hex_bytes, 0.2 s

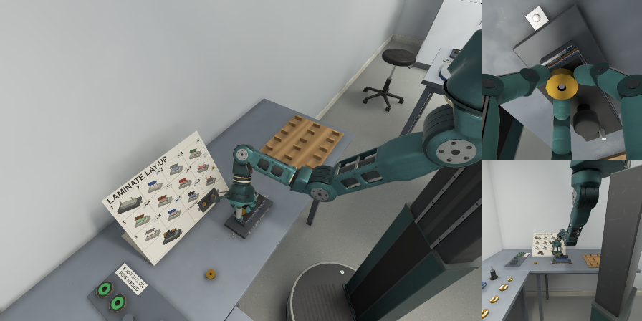R -5 854 561, 0 100 0, 17 0 99, 29, tips 0 -23 153, 20 11 153, -19 11 152. Base. Camera 934, -1 72 69, 100 1 0

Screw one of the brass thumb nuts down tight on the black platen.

800800800800800800E9F8008707DE7D77EA7DD8287EB7DE800800800
